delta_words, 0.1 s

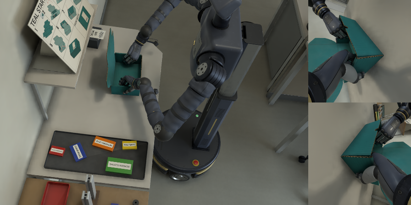R -15 1509 1282, -57 82 7, -4 6 -100, 3, tips 12 36 124, 21 54 125, 4 54 124, -12 54 121, -27 53 109. L -20 1495 1052, -56 82 -11, 4 -10 -99, 21, tips 15 -30 124, 21 -67 125, 4 -65 124, -12 -68 121, -27 -65 109. Base. Camera 1531, 8 83 55, 99 -10 0

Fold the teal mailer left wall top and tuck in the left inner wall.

R away 1 tipaway 0 close 3t503537481i498480490m501494497r500496498l500500500 L left 1 down 1 near 3 tipaway 1 cw 2 tipleft 1 close 16t504475490i499515497m500503499r500502500l500500500 B500500500
